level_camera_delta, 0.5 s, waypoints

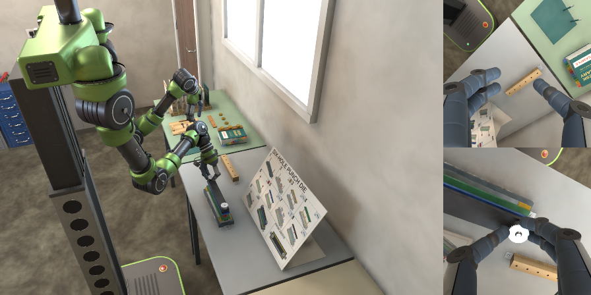R -77 1006 1202, -1 100 0, -73 0 68, 17, tips 0 -19 144, 12 12 145, -12 20 147. L -145 812 1421, -1 100 0, 46 0 89, 44, tips 0 31 145, 12 -30 147, -12 -30 146. Base. Camera 1935, -1 57 82, 100 2 0

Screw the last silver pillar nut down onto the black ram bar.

R503497504500500500521t500487500i500518501m500512499 L500501501499501500500t500501500i500500500m500500500 B500500500
